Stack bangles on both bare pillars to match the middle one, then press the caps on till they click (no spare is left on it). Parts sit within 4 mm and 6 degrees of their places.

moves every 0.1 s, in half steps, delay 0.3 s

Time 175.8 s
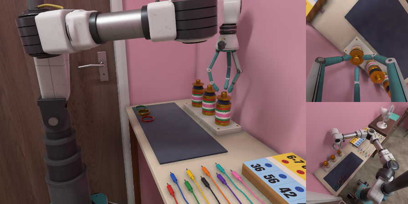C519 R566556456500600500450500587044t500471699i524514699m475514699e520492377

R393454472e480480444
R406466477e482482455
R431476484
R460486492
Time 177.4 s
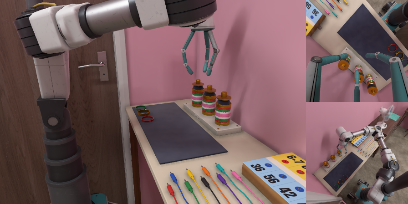C519 R542539450500600500450500587059t500464699i531518699m469518699e515484364

hold
hold
hold
hold
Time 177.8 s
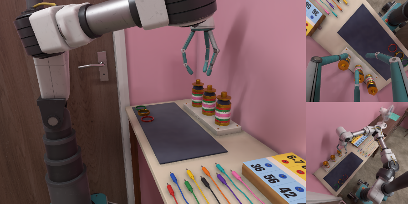C519 R542539450500600500450500587059t500464699i531518699m469518699e515484364

done
